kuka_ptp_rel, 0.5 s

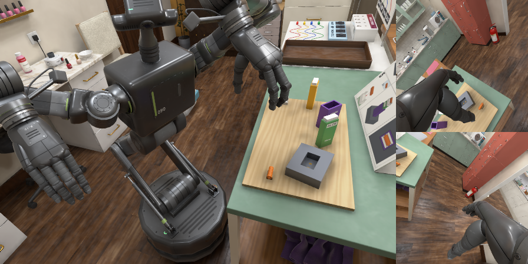R joints 59 129 -19 122 123 -69 15, 305 -414 1093, 0 0 -100, 100 0 0, 96, tips 15 -12 123, 21 106 124, 4 106 125, -13 107 122, -28 104 102. L joints 137 9 -84 77 90 -96 67, 503 -38 1167, 0 0 -100, -100 1 0, 84, tips 15 3 124, 24 -93 126, 6 -97 125, -10 -40 66, -21 -39 59. Torso joints 182. Base. Camera 767 -435 1466, -59 49 -64, 70 70 -11

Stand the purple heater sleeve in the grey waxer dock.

R: PTP_REL {A1 0.23, A2 -0.15, A3 -0.59, A4 -0.08, A5 -0.19, A6 0.08, A7 -0.28}
L: PTP_REL {A1 -6.85, A2 22.22, A3 -1.07, A4 18.56, A5 -2.29, A6 6.88, A7 -8.92}
L: GRIP(58.5)
L: SET_thumb({thumb_x 0.2, thumb_y -11.3, thumb_z 0.1})
L: SET_index({index_x 0.4, index_y 7.3, index_z -0.2})
L: SET_middle({middle_x -0.1, middle_y 8.1, middle_z 0.0})
